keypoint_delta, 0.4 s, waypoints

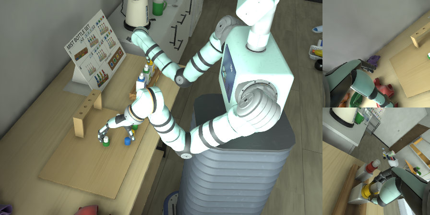R 20 994 1506, 0 100 0, 69 0 72, 19, tips 8 22 104, 20 55 105, 5 53 105. L -82 823 774, 0 100 0, 100 0 2, 81, tips 13 10 103, 18 -89 104, 3 -89 105. Base. Camera 1926, 5 66 75, 100 -7 0

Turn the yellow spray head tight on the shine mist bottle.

R498499500510500510491500490t502503500i500499500m500499500 L500500500500500499500500499 B500499500
